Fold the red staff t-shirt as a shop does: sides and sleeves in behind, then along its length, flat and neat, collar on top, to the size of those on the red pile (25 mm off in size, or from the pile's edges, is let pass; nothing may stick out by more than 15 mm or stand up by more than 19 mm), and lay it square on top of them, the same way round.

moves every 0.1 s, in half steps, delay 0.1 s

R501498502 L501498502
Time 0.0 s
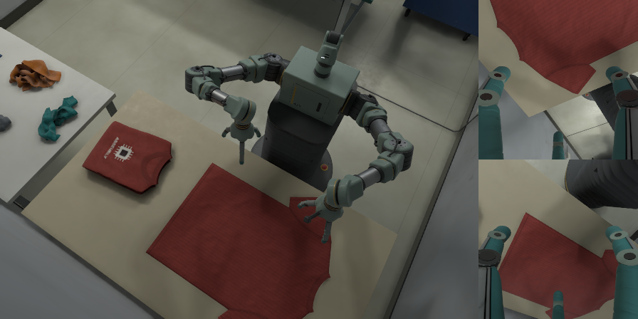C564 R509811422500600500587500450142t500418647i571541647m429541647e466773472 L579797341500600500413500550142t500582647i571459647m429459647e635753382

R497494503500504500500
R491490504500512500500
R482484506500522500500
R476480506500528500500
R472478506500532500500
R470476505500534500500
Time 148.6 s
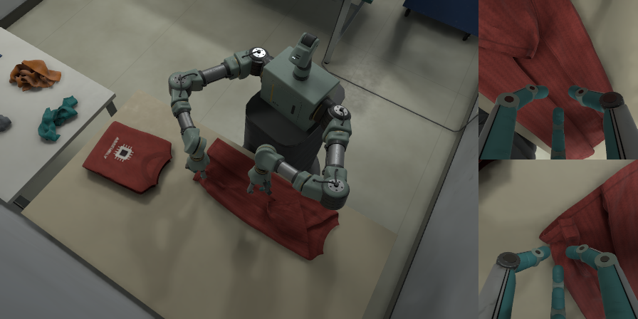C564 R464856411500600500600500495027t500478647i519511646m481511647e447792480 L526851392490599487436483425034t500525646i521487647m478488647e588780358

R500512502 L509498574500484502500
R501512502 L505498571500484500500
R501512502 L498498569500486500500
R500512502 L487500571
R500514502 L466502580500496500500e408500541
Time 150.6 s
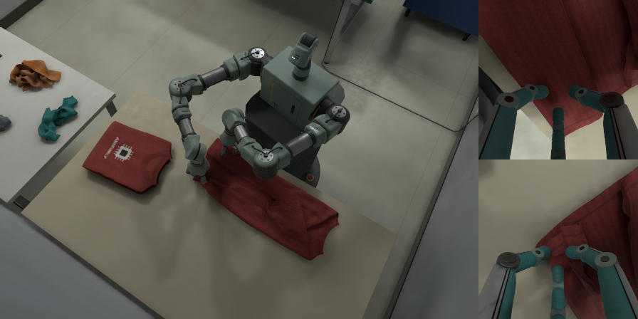C564 R464868411500600500600500495027t500478647i519511646m481511647e446800479 L495868443491598485447482417034t500525646i521487647m478488647e532793391

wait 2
R502498499 L502498499
L505498497
hold
R504496499
L502498500
hold
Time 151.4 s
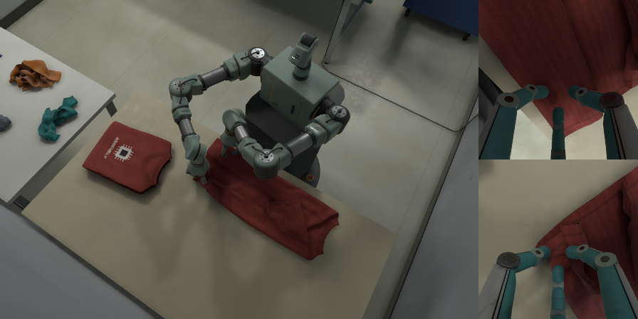C564 R464868411500600500600500495027t500478647i519511646m481511647e447800479 L496868442491598485447482417034t500525646i521487647m478488647e533793391

hold
R502500500 L502500500
R502504500 L502504499
R502508500 L502506499
R502508500 L502508499
R502508500 L500508498
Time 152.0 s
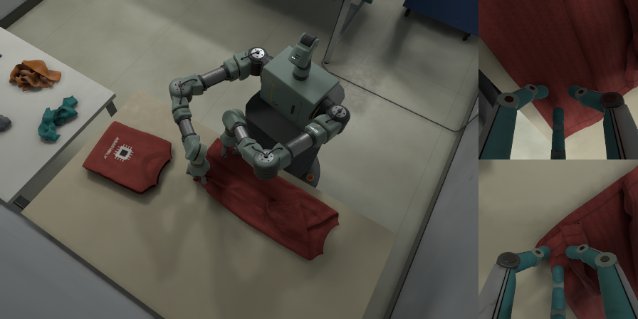C564 R464869411500600500600500495027t500478647i519511646m481511647e447801479 L495869442491598485447483417034t500525646i521487647m478488647e533794391

R502508500 L500510498
R504508501
L502504499
R504498501
R502496500
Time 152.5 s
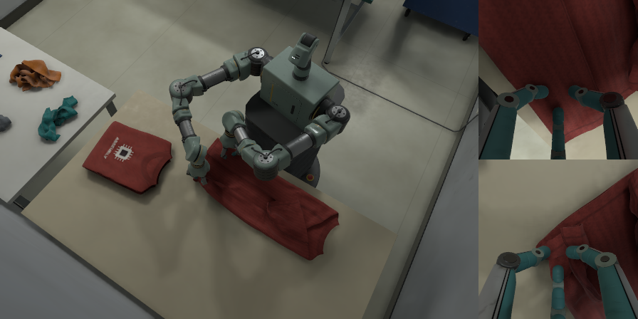C564 R464871411500600500600500495027t500478647i519511646m481511647e447802478 L495871442491598485447482417034t500525646i521487647m478488647e532795391

R502498500 L502500500
hold
L502502500
R502500500
hold
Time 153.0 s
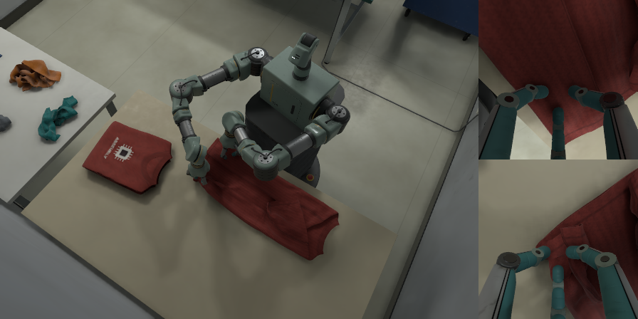C564 R464871411500600500600500495027t500478647i519511646m481511647e447802478 L495871442491598485447482417034t500525646i521487647m478488647e532796391

hold
hold
Ri500501501 Lm499499500
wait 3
L502500499
hold
R504500501
R502500500t500497500i503502500m498502500 Li501500500
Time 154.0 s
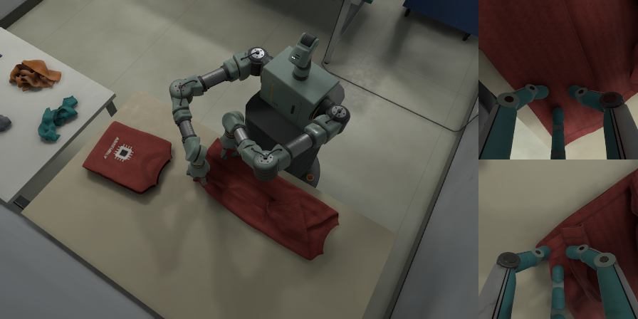C564 R464871411500600500600500495027t500478647i519511647m481511647e447802478 L495872442491598485447483417034t500525646i521487647m478487646e533796391

L502500500
R500498500t500495500i506504500m495503500
R498498500i506504500
Rt500495500i508504500m493503500
R498500500t500497500i507503500m494503500
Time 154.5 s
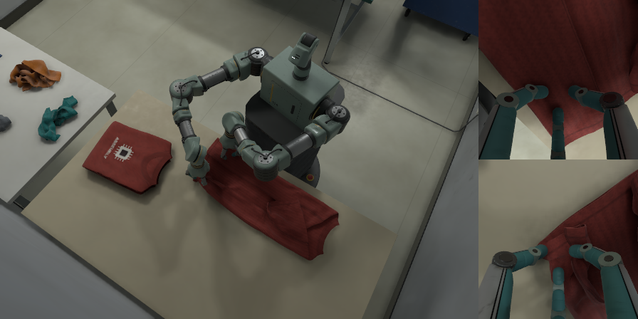C564 R464872411500600500600500495038t500473647i523514646m477513647e447802478 L495872442491598485447483417034t500525646i522487646m478487646e532796391

R498500500t500496500i508504500m494503500
R498498501t500497500m495503500
R498498501t500495500i507504500m494503500 Li502500501m499500501
Rm494503500
R500500500t500495500i507503500m493504500
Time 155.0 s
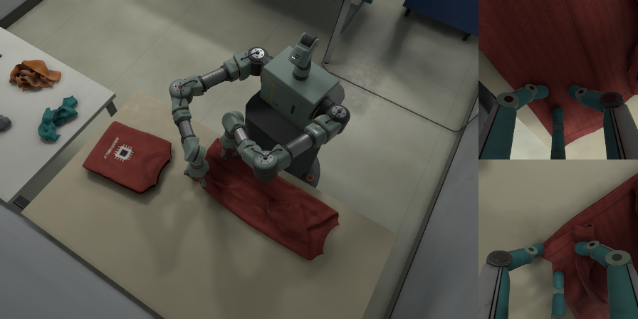C564 R463872411500600500600500495054t500467647i532519646m470518646e447802479 L495872442491598485447483417034t500525646i522487647m478487646e532796391

R498498500
Rt500495500i506503501m494503500
R498498500t500497500m499500500 Lm498500500
R500500500t500496500i506503501m498501501
R498500500t500497500m500500501
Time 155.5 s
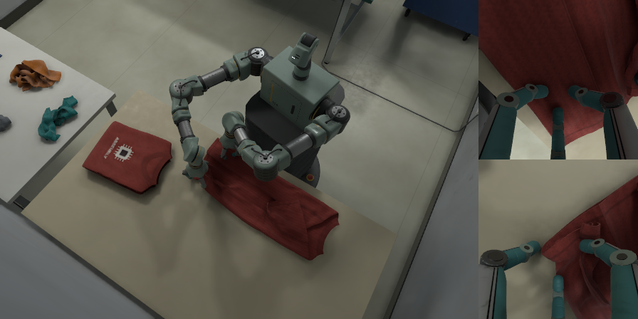C564 R462872411500600500600500495067t500461647i538522647m463521646e447802479 L495872442491598485447483417034t500525646i522487647m478488646e532796391

Rt500495500i506503500m498501500
R498498500i505502500
Rt500495500i507503500m497502500 Lm498500501
R498500500i505502500
Rt500495500i506503500m496503500 Lm498499501
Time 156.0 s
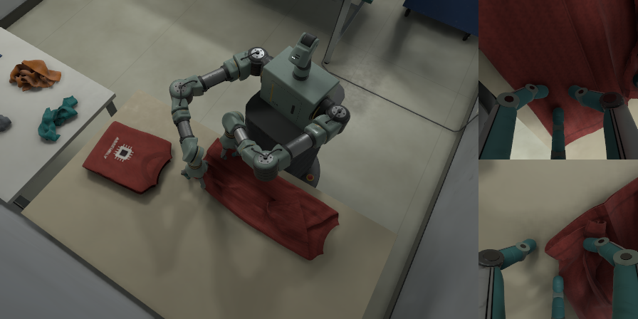C564 R461872410500600500600500495078t500454647i543525646m461523647e447802479 L495872442491598485447483417034t500525646i522487647m478488646e532796391

R498498500i505502500
R498498500t500495500i506502500m495503500
hold
R498500500t500495500i506502500m495502500
Rt500497500
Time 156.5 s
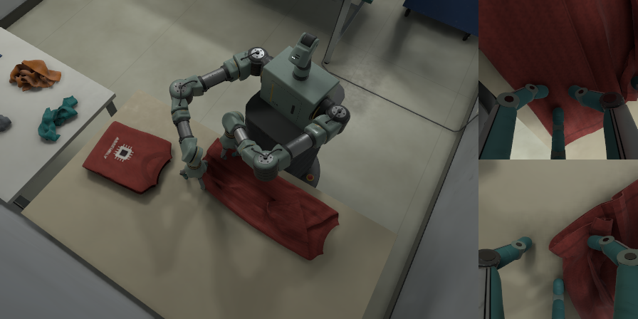C564 R460872410500600500600500495089t500449647i548528646m456526647e447802478 L495872442491598485447483417034t500525646i522487647m478487646e532796391

Li502500500
Ri502500501m499501500
Ri501499501
Ri500499501
Ri499498500
Ri499498500
Ri498498500
Ri498498500
Ri497497500
Li501499500
R498498500 Lm497499501
R495498497i497498501 Li500499501
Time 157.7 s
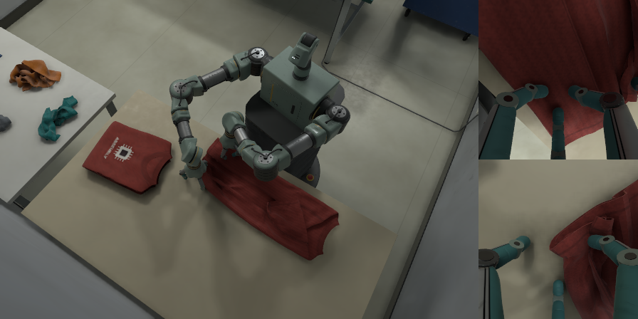C564 R460872410501600500600499495093t500446647i548527646m453527647e447803478 L495872442491598485447483417035t500525646i522487646m478487646e532796391

R491500494
R491500494 L502500500
R491498494i497498500
R491498494
R490500491
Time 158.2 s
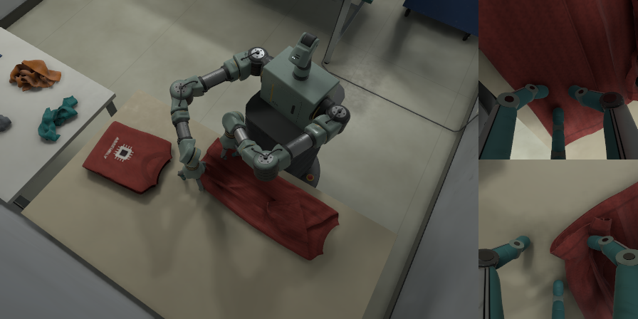C564 R458872409501600500600499495092t500446647i547527647m453527647e447802478 L495872442491598485447483417034t500525646i522487647m478487647e533796391

R492500492i498498500
R491500494 L502498500
R491498494 Li501499500
R491498494i499498501
R492498492 L502500500m498499501
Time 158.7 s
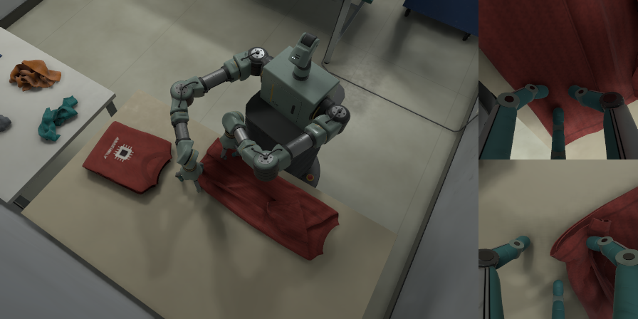C564 R456872407501600500600499495091t500446647i546527646m453527647e448802477 L495872442491598485447483417035t500525646i522487647m478487647e533796391

R491500494i500498501
R491500494i499497500
R491498494i499497500
R489498493
R489500493 Li502499501
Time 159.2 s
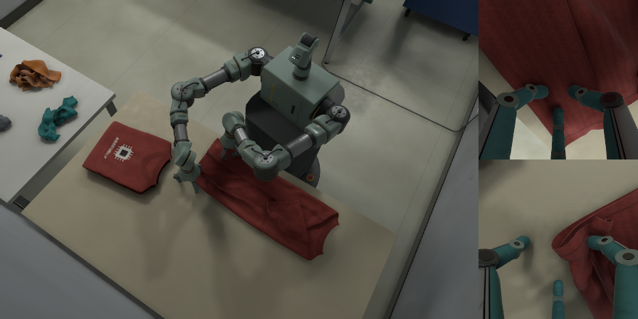C564 R453872406501600500600499495092t500446647i547527647m453527647e448802475 L495872442490598485447482417035t500525646i522487646m478487647e533796391

R489500493
R491500494
R491498494 Lm499498501
R493498494i498497500
hold
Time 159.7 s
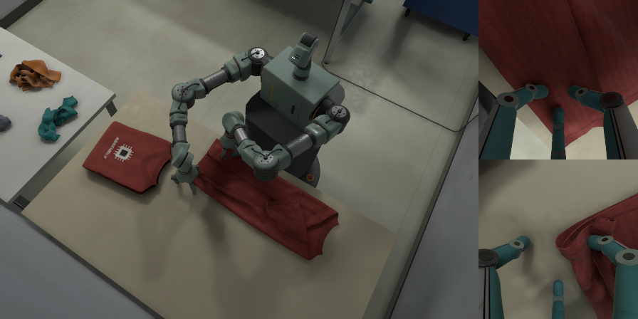C564 R451872404501600500600499495092t500446647i547527647m453527647e449802474 L495872442490598485447482417035t500525646i522487647m478487647e532796391

hold
hold
R503496497504500499500
R503494495507500496500
R506490491512498495500
R506488491512498493500 Lm498498501
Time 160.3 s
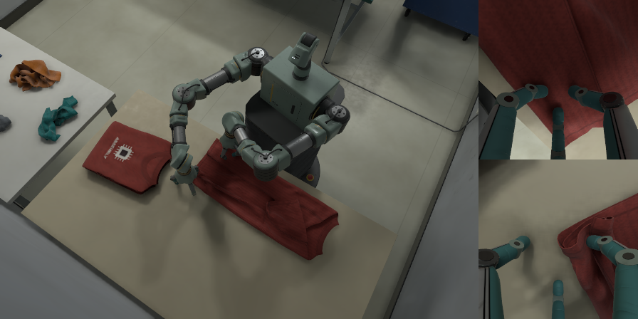C564 R451872404502600502600499495091t500446647i546526647m453527647e451802472 L495872442490598485447482417034t500525646i522487647m478487647e532796391

R508488492512500493500i500500499
R506488491512500493500i501502500 Li501500500
R504496491512500493500
R503502488512500493500
R501508488512500493500
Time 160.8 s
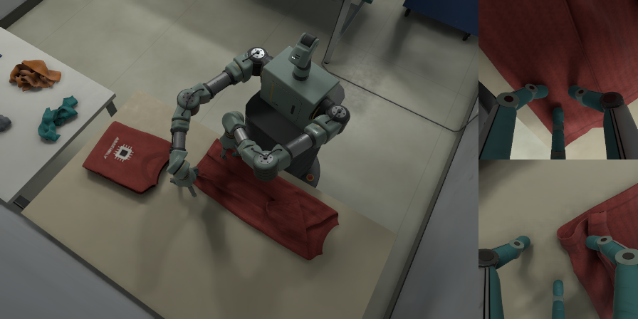C564 R451870402507599512600493495091t500446647i546526647m453527647e456801464 L495872442490598485447483417034t500525646i522487647m478487647e532796391

R501510488512500495500
R501510488512500495500
R504508491510500494500
R506510499
R508514508m496500500
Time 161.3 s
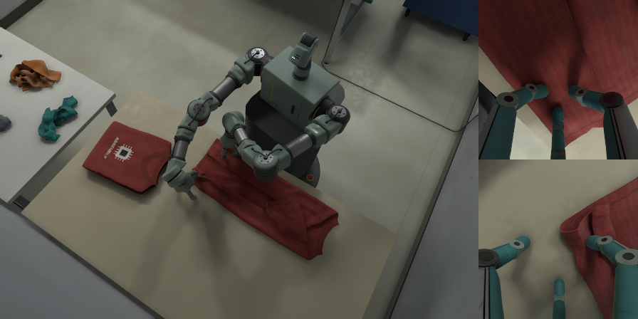C564 R451872399513597520599488494090t500446647i547527647m457527646e467804453 L495872442490598485447482417034t500525646i522487647m478487647e532796391

R510516517m494500500
R511518521502500499500
R512520526m494501501
R512522526
R513522530m497503502 Lm498499500
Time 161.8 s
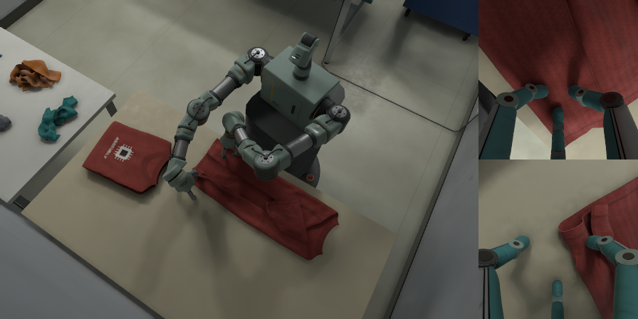C564 R452872400513597520599488494093t500445647i547527647m451524645e463803456 L495872442490598485447482417035t500525646i522487646m478487647e533796391

R515522532 Li501499501
R518522535m501503502
R518524535t500501500m504502502
R518524535m506502503
R518524535t500503500i496498500m509502502
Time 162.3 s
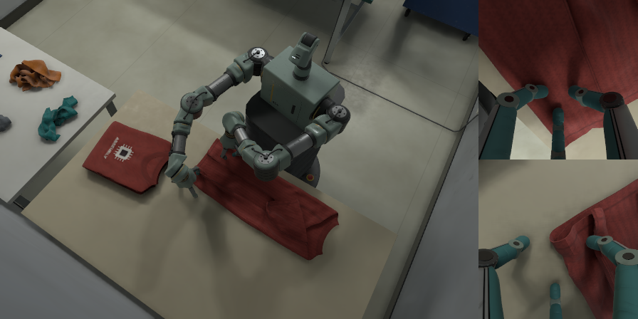C564 R454872404513598518599488494097t500446646i547527647m445526645e457802463 L495872442490598485447483417035t500525646i522487647m478487646e533796391

R518524535t500507500i492495499m514498501
R518524537t500511500i487493499m520495501
R518524537t500511499i488493498m519493500 Li501499500m499499501
R516522537i493496499m514494500
R514522534t500506500
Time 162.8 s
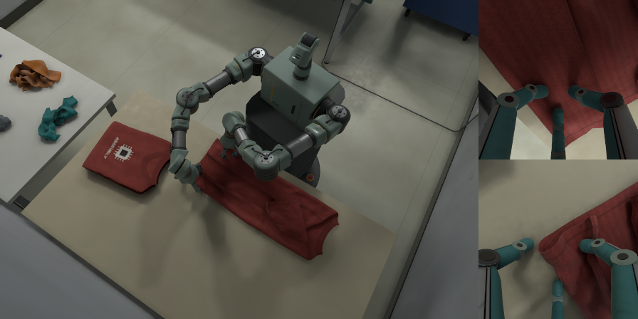C564 R456872409513597518599488494076t500454646i535520646m456525645e453802468 L495872442490598485447483417035t500525646i522487647m477487646e533796391

R514520534t500502501i502501501m502499501
R515520532t500500502m499501502
R514520534m500501502
R514520534t500499501
R516522535
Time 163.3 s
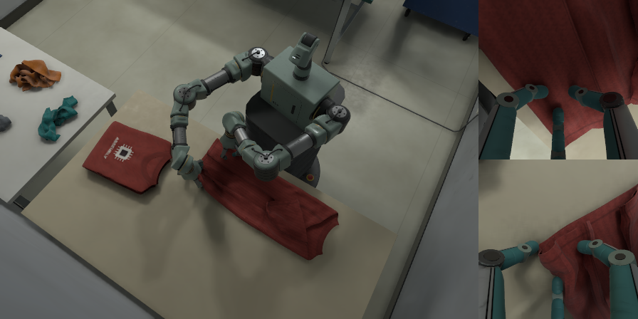C564 R458872414513597519599488494067t500460646i535520646m461521645e450801472 L495872442490598485447483417035t500525646i522487646m478487647e533796391

R516522535
R514518534 Li502500501m500499501
R512504526
R508488516
R506472508
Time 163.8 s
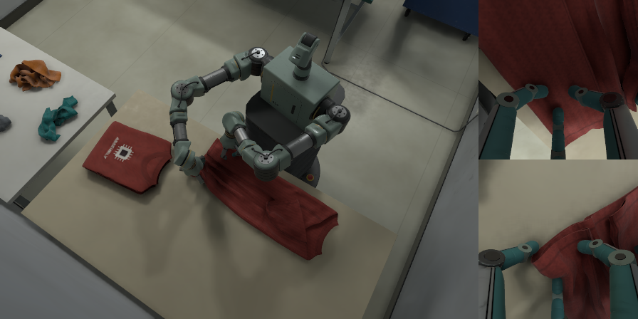C564 R460872419513597519599488494067t500460646i535520646m460521645e448801477 L495872442490598485447483417035t500525646i522487647m478487647e533796391

R504456501 Lm499499500
R503448497t500491500i509505500m496503500
R503450497t500487500i512507500m492505500 Li500499500m498499500
R503464497
hold
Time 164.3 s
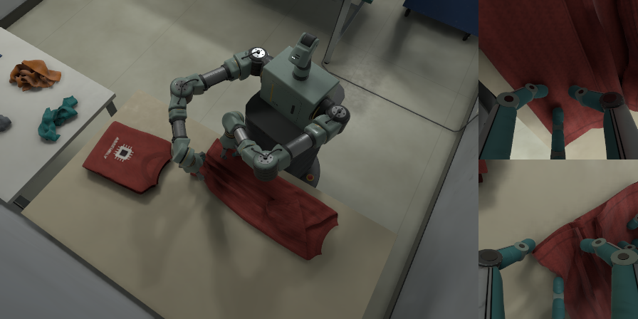C564 R460864419514597522599487494080t500452646i541524646m458525647e448796476 L495872442491598485447483417035t500525646i523487647m478487646e532796391

Rm498501500
hold
Li501500500
R504498501t500505500i496498500m504498500
R510498500498500501500t500513500i489494500m510494500 Lm498500501
R521498499m510494500
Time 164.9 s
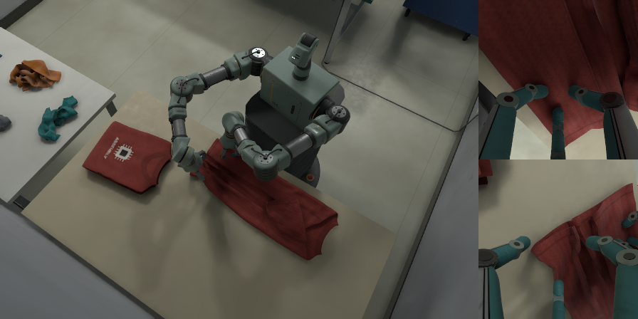C564 R460862419514597522599487493087t500449646i545526646m455526647e448795476 L495872442491598485447483417035t500525646i522487647m478487646e532796391

R528498496495502503500t500512500i489494500m510494500
R530496495495502503500t500503500i496498500m504497500
R530496497493504504500t500511498i485491497m515491497
R525498498493504504500t500501500i498499500m503498500
R521498499493504504500t500511498i487493497m513493497
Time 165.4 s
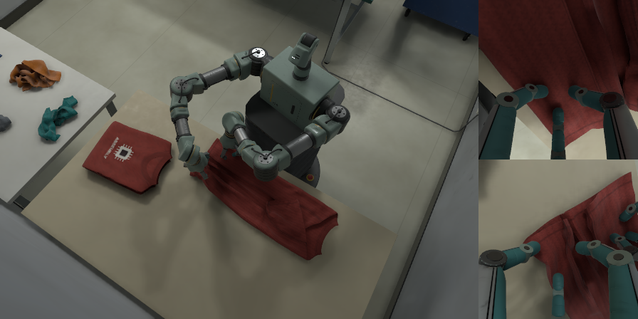C564 R466862418512598518599489492052t500465645i529517645m470517646e448795476 L495872442491598485447483417035t500525646i522487646m478487647e532796391

R515500499495502505500t500497501i504502501m496502501 Li500499500
R508506500i504502501
R506514501
R502522500
R502526500
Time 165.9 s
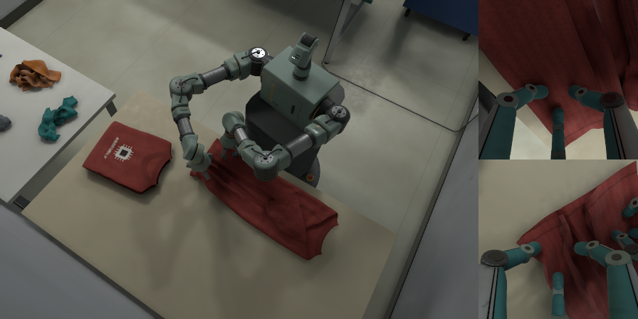C564 R468864418510598515599492491056t500463646i531518646m469518646e447796478 L495872442491598485447483417035t500525646i522487646m478487647e532796391

R502520500 Li501500501
hold
hold
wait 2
R502500500
R504504501 Lm499499501
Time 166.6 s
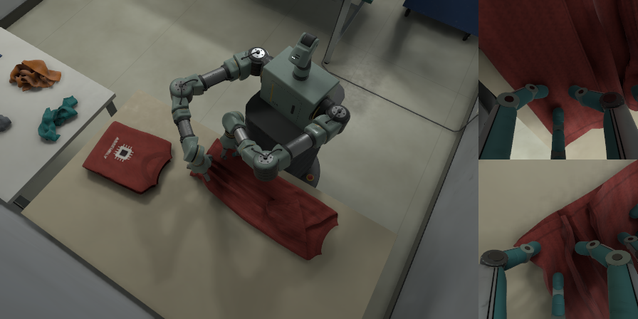C564 R468868418510598515599492491057t500463646i531518646m468518646e447799477 L495872442491598485447483417034t500525646i522487647m478487647e532796391

hold
R503504503
hold
R501502502
L502498500
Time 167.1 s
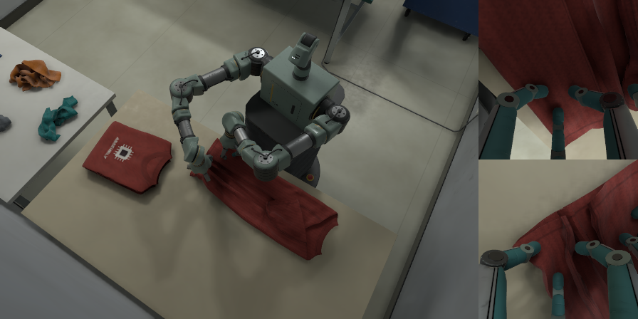C564 R468869418510598515599492491057t500463646i531518646m468518646e447800477 L495872442491598485447483417034t500525646i522487647m478487647e532796391

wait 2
Li500499500
hold
R504498501
hold
R502500500 Lm498499500
R499498498
R498500493
R496498491 L502500500
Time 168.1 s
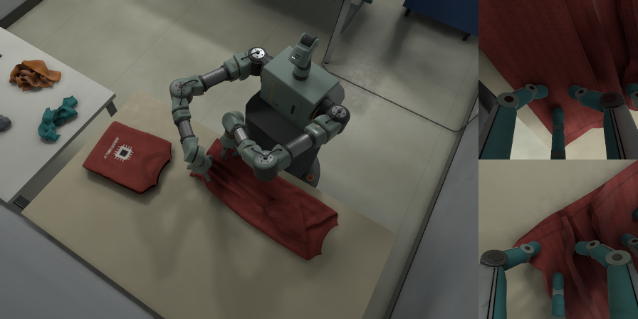C564 R467869418510598515599492491057t500463646i531518646m468518646e447800477 L495872442491598485447483417035t500525646i522487647m478487646e532796391

R496500491 Li501500500
R496500493
R496500493
R496500493
R494500492
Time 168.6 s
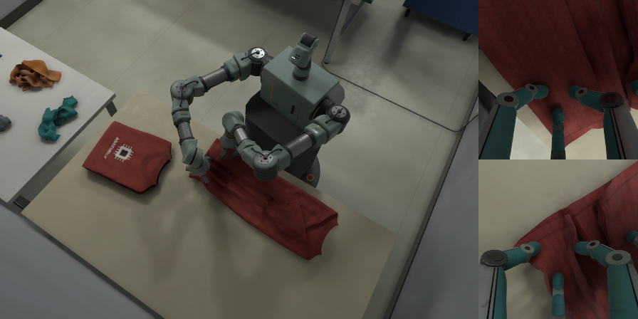C564 R466870416510598515599492491057t500463646i531518646m468518646e448800476 L495872442491598485447483417035t500525646i522487647m478487646e532796391

R494500492
R494500492 Lm498499501
R496500491
R496500491
R496500491
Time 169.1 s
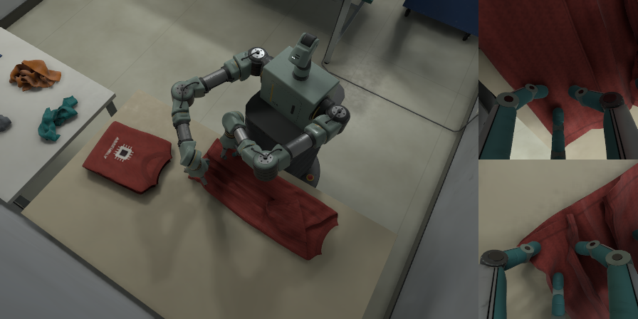C564 R464870414510598515599491491057t500463646i531518646m468518646e449801474 L495872442491598485447483417035t500525646i522487647m478487646e532796391

R494498492
R494500492
R494500492
R494500492 Lm499500501
R496500493
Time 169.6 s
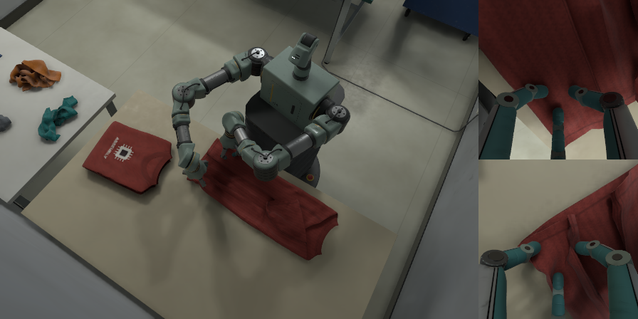C564 R462871412510598515599491491057t500463646i531518646m468518646e450801472 L495872442491598485447483417035t500525646i522487647m478487646e532796391

R496500493
R496500493
R497500495t500500501
Lm498499501
hold
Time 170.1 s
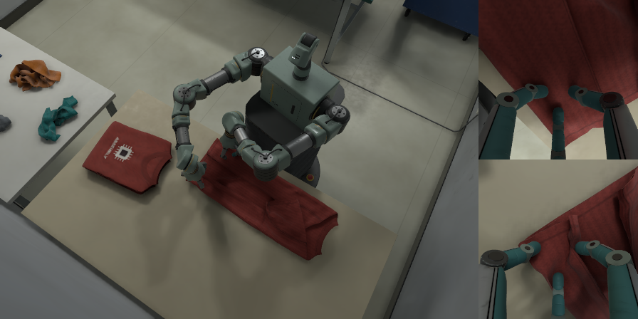C564 R461871410510598515599491491057t500463646i531518646m468518646e451801471 L495872442491598485447483417034t500525646i522487647m478488647e532796391

hold
R502496500 L502476499
R502494500 L505454497
R502490500 L507444498i500499500
R502490500t500499500m499501501 L509454496i499500500m501500499
R502488500m499500500 L514470491502500499500
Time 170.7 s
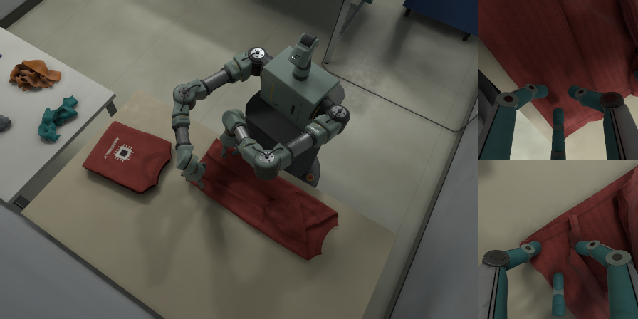C564 R461871410510598515599492491057t500463647i531518646m468518646e451801471 L495866441490598485447482417036t500525646i522487647m477487648e533792390

R502490500 L520482484505500497500
R502488500 L529488474
R502490499 L538490464505500497500t500504500i504498500m496498500
R502488499 L546490454505500497500t500513500i512494500m489494500
R502490500 L554490445505500497500t500520500i518490500m482490500
